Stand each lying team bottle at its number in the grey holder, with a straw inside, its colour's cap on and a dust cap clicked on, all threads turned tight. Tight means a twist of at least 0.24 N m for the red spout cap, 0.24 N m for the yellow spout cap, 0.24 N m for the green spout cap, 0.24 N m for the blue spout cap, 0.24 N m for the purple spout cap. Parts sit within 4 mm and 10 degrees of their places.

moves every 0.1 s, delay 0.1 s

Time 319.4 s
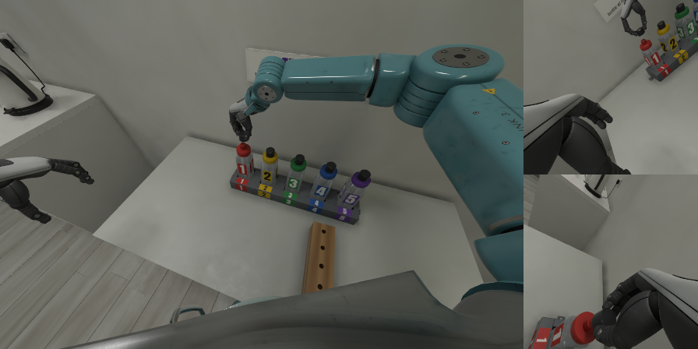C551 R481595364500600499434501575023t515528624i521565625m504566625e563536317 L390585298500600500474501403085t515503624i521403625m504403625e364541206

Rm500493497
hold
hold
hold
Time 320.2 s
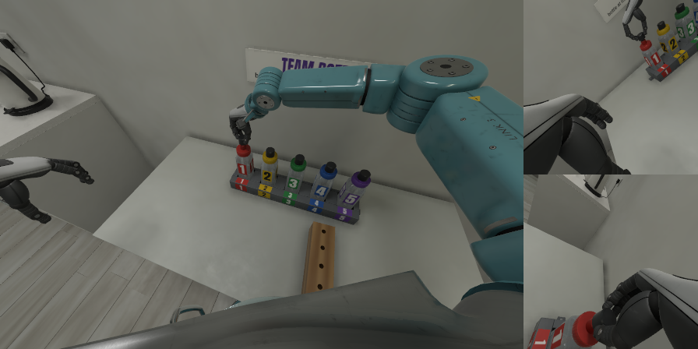C551 R480599364499600500434499575023t515528624i521565625m504565625e563538317 L390585298500600501474501403085t515503624i521403625m504403625e364541206

R500511500
R500512500
R500511500
R500508500
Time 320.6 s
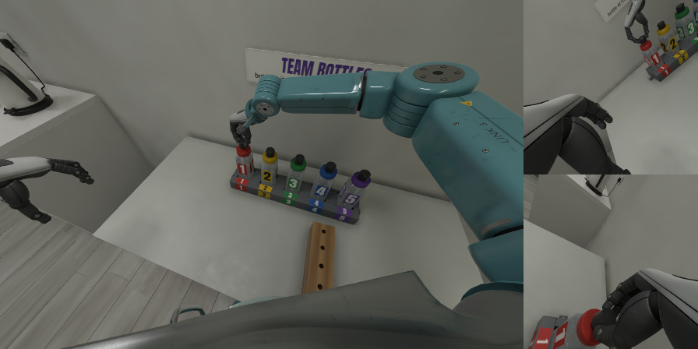C551 R480603364499600500434500575023t515528624i521565625m504565625e562541317 L390585298500600501474501403085t515503624i521403625m504403625e364541206

R500505500
hold
hold
R500501500t500509498i500494499m500497499
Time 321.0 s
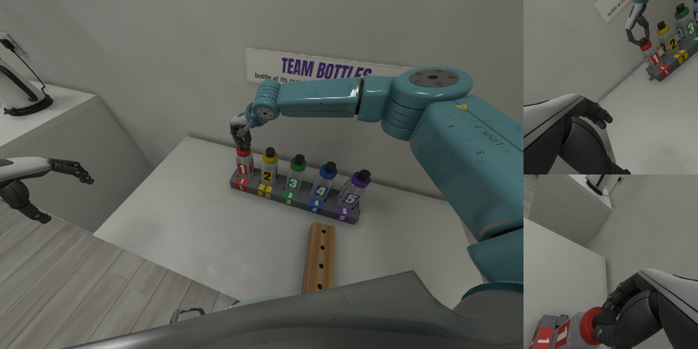C551 R480604364499600500434499575024t515527624i521566626m503566625e562541317 L390585298500600501474501403085t515503624i521403625m504403625e364541206

R500500500t501500500i500499500m500499500
Rt500499500i500501500m500501500
R500498500t500499500i500502500m500502500
R501493500t500499500i500502500m500503500
R501487499t500498500i500503500m500503500
R504487495t500495500i500505500m500505500
R507490492i500505500e509489499
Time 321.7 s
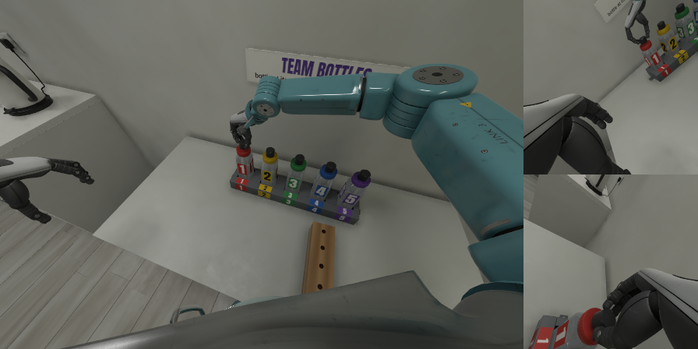C551 R481602364499600500434500575029t515525624i521568626m503569625e563540317 L390585298500600500474501403085t515503624i521403625m504403625e364541206

R509495490m501503500
R509501490
R506510493
R502516497
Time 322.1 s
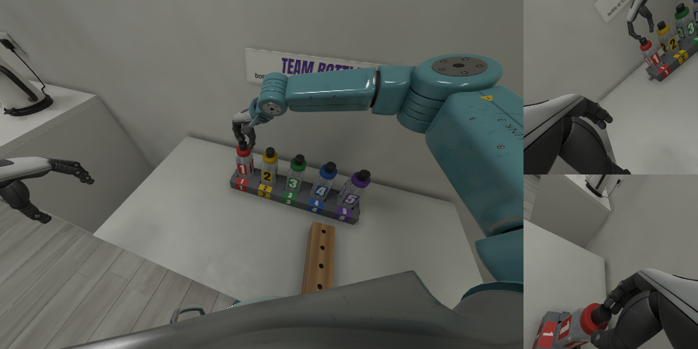C551 R484600360499600500434499575037t515521624i521573626m504573625e568537317 L390585298500600501474501403085t515503624i521403625m504403625e364541206

R501518498499500499500
R502522498
R502522498m500502502
R502519498i500503501m500503502
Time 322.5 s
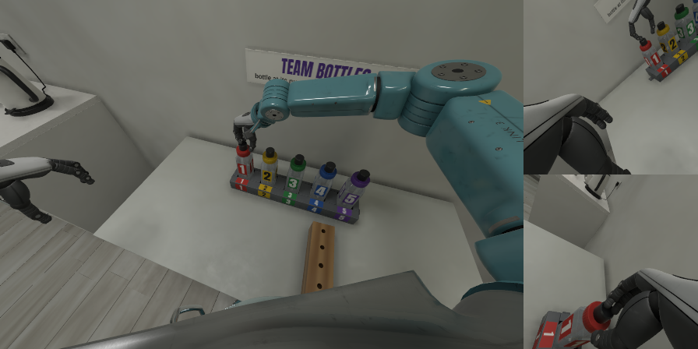C551 R484601361497600502434496575036t515521624i521571625m504571624e568539317 L390585298500600501474501403085t515503624i521403625m504403625e364541206

R502510498m500504502
R502501498
R499497501i500503501m500504502
R495495506
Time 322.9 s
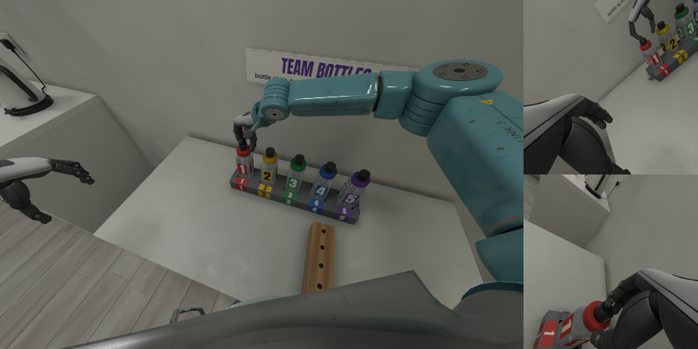C551 R484600360498600501434499575038t515520624i521574625m504574625e568538316 L390585298500600500474501403085t515503624i521403625m504403625e364541206

R491496510i500500501
R490501512i500499500m500499500
R492507508m500498499
R496510504i500499499
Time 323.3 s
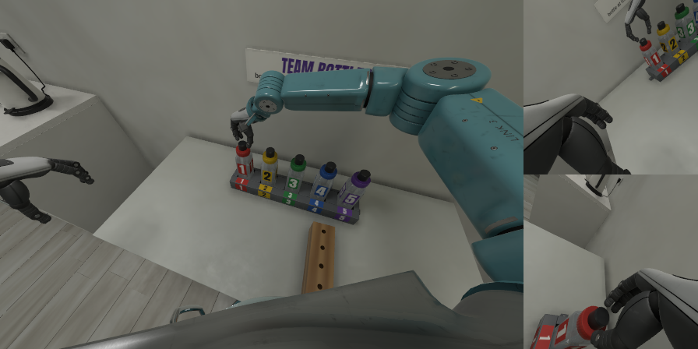C551 R481600364500600499434500575039t515520624i521574626m504575626e563539317 L390585298500600501474501403085t515503624i521403625m504403625e364541206

R499508501
hold
R500500500
hold
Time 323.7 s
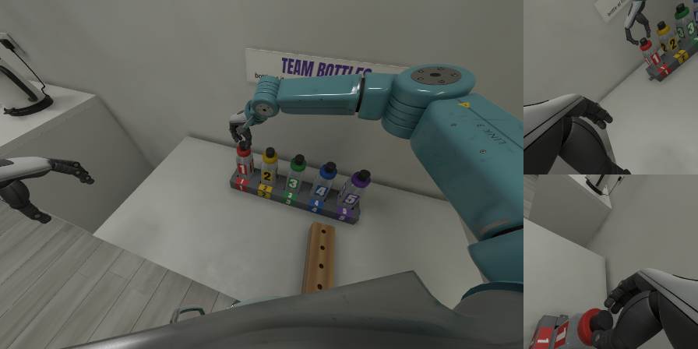C551 R480603364500600500434500575038t515520624i521573625m504574625e562540317 L390585298500600501474501403085t515503624i521403625m504403625e364541206

hold
hold
hold
R500503500t500505500i500496500m500495500
R500505500e497499501
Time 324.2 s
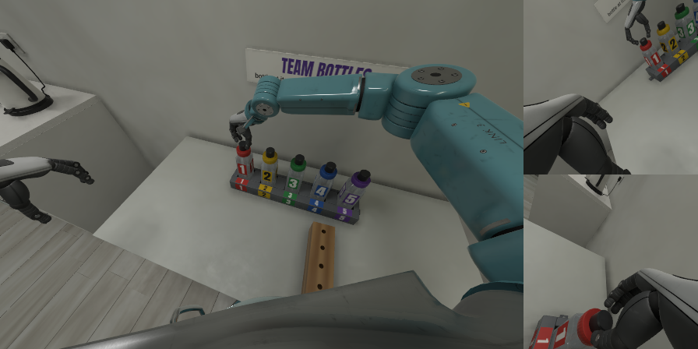C551 R480603364500600500434500575038t515520624i521573625m504574625e562540317 L390585298500600501474501403085t515503624i521403625m504403625e364541206

R500505500t500505500i500496500m500495500
Rt500504500i500496500m500495500
Rt500504500i500496500m500495500
Rt500499500i500496500m500498500
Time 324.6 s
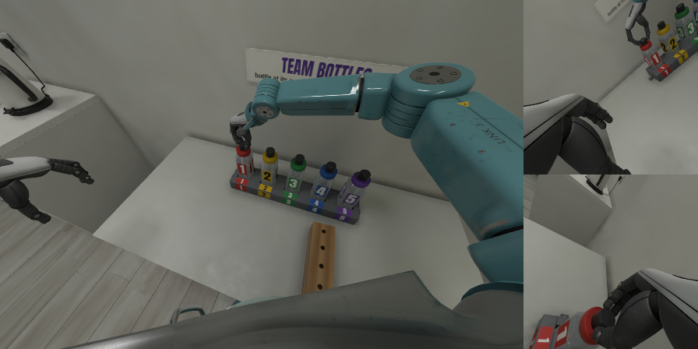C551 R480604364500600500434500575027t516526625i521569625m504568625e562540317 L390584298500600500474501403085t515503624i521403625m504403625e364541206

Rt500501499i501500500
Rt500509498i500497499m500497499
R500497500t501517496i500493498m500495498
R500495500t501520495i499489497m500493498
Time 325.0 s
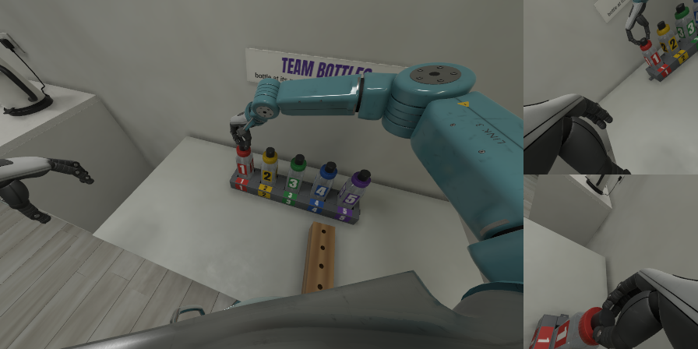C551 R480604364500600500434500575024t516527624i521567625m504566626e562540317 L390584298500600501474501403085t515503624i521403625m504403625e364541206

Rt501518495m500493497
R500498500i499489497m501492497
Rt501515496i499491498
Rt501512497i500493498m501494498
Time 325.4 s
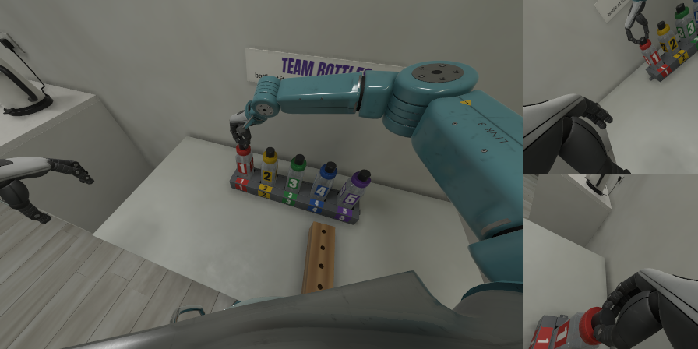C551 R480603364500600500434500575023t516528624i521566625m504566626e562539317 L390584298500600501474501403085t515503624i521403625m504403625e364541206

Rt501513497i500492498
Rt501515496i500491498m500493498
Rt501517495i499490497
Rt501518494i499489497m500492497
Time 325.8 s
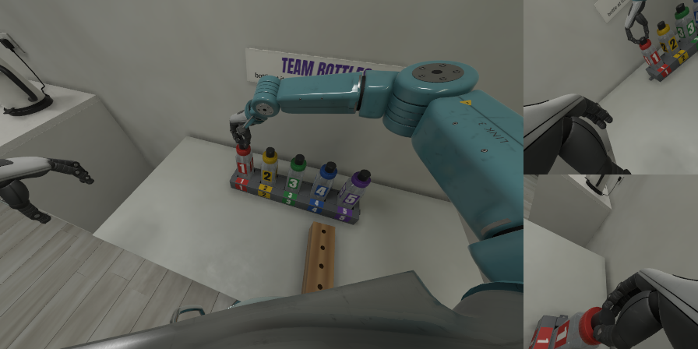C551 R480603364500600500434500575023t516528624i521566625m504566626e562539317 L390584298500600501474501403085t515503624i521403625m504403625e364541206

hold
Rt501515496i500491498m500494498
R500502500t500506499i500497499m500498499
R500504500t500499500i500501500m500501500
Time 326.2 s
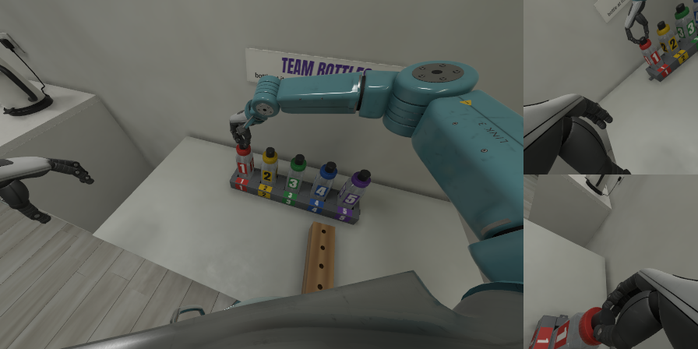C551 R480603364500600500434500575023t516528624i521566625m504566626e562539317 L390584298500600501474501403085t515503624i521403625m504403625e364541206

R499504500t500499500m500501500
R499500500t500498500i500502500m500502500
R500486499t500498500i500502500m500502500
R501472497t500495500i500505500m500505500
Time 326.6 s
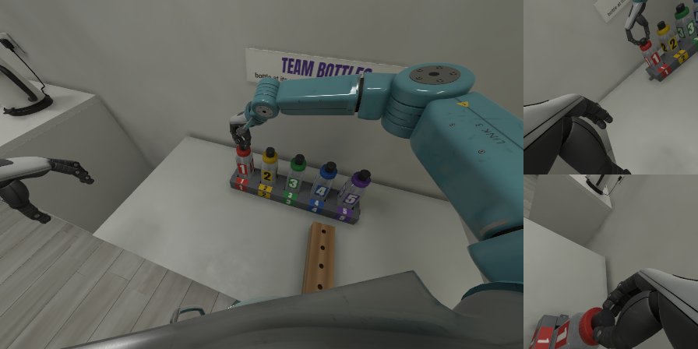C551 R480602364500600500434500575028t515525624i521568625m504569626e562539317 L390585298500600500474501403085t515503624i521403625m504403625e364541206

R501468489500500499500t500490500i500510500m500510500
R502471479499500499500t500486500i500514500m500514500
R504476467t500484500i500517500m500516499e515479496
R506481458t500488500i500512500
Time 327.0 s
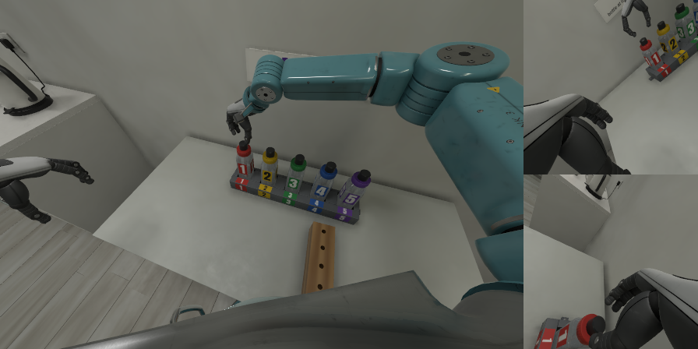C551 R481589355500600499434501575057t515511625i522583626m504583626e567531316 L390585298500600501474501403085t515503624i521403625m504403625e364541206

R506485460500500500500
R505488469501500500500
R503493482
hold
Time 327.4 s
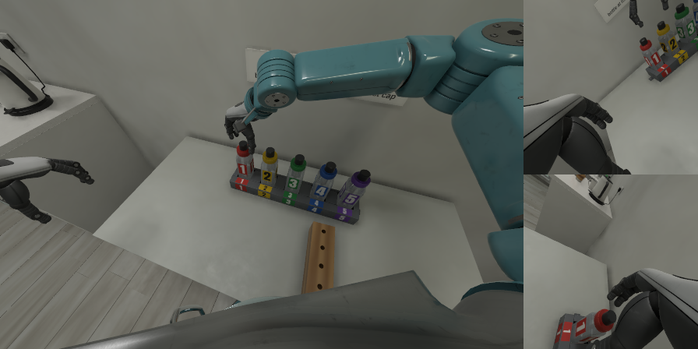C551 R483584342500600501434499575070t515504625i522589626m504589625e572527315 L390585298500600501474501403085t515503624i521403625m504403625e364541206

hold
hold
hold
hold
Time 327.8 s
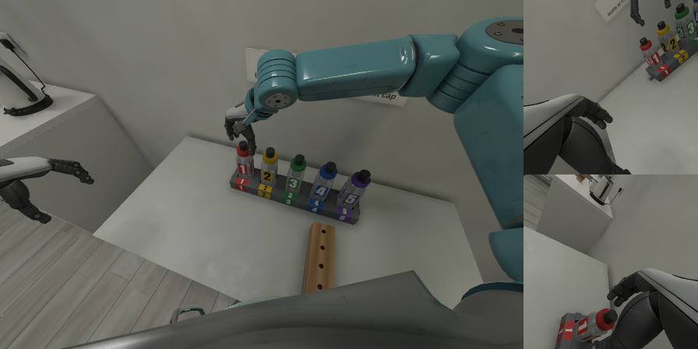C551 R483584342500600500434500575070t515504625i522589626m504589625e572527315 L390585298500600501474501403085t515503624i521403625m504403625e364541206

hold
hold
hold
hold
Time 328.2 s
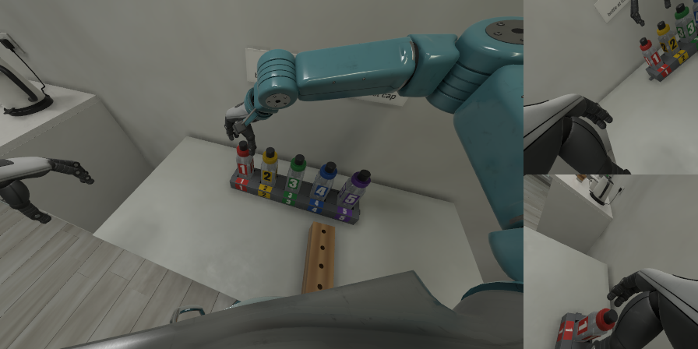C551 R483584342500600500434500575070t515504625i522589626m504589625e572527315 L390585298500600501474501403085t515503624i521403625m504403625e364541206

hold
hold
hold
hold
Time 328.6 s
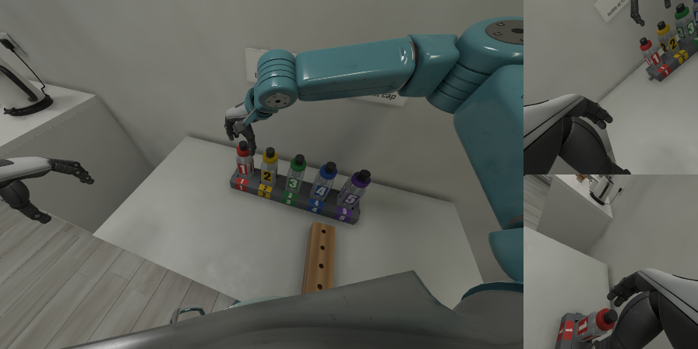C551 R483584342500600500434500575070t515504625i522589626m504589625e572527315 L390585298500600501474501403085t515503624i521403625m504403625e364541206

done
